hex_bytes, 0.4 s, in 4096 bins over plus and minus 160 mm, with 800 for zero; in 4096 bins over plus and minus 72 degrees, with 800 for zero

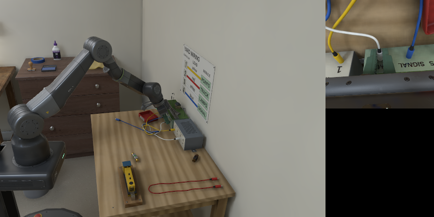R 59 777 1348, 40 91 10, -27 1 96, 11. Base. Camera 815, 2 46 89, 100 -4 0

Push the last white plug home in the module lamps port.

8037FF7F18057FD802C8F7FF801802
